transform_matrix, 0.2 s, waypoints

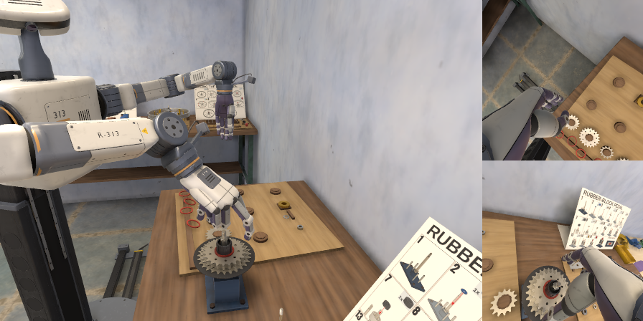R 592 -158 183, 2 16 -99, 97 -26 -3, 96, tips 15 -12 123, 24 104 125, 6 106 125, -10 40 66, -21 39 59. L 470 363 239, 12 -67 -74, 13 -73 68, 31, tips 24 -57 117, 21 -103 125, 4 -103 125, -12 -104 122, -28 -102 103. Base. Camera 734 -654 526, -19 91 -36, 98 21 0
right matrix: 0.259 0.966 0.019 0.592 0.952 -0.259 0.165 -0.158 0.164 -0.025 -0.986 0.183; gripper: 0.096; thumb: 0.015 -0.012 0.123; index: 0.024 0.104 0.125; middle: 0.006 0.106 0.125; ring: -0.010 0.040 0.066; little: -0.021 0.039 0.059
left matrix: 0.985 0.127 0.116 0.470 0.172 -0.725 -0.667 0.363 0.000 0.677 -0.736 0.239; gripper: 0.031; thumb: 0.024 -0.057 0.117; index: 0.021 -0.103 0.125; middle: 0.004 -0.103 0.125; ring: -0.012 -0.104 0.122; little: -0.028 -0.102 0.103
base: 0.000 0.000 0.000

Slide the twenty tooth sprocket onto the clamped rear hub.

right matrix: -0.032 0.999 -0.004 0.556 0.993 0.032 0.113 -0.072 0.113 0.000 -0.994 0.190; gripper: 0.079; thumb: 0.015 0.002 0.125; index: 0.024 0.093 0.126; middle: 0.006 0.094 0.125; ring: -0.010 0.040 0.065; little: -0.022 0.039 0.060
left ring: -0.013 -0.104 0.122; little: -0.028 -0.102 0.104
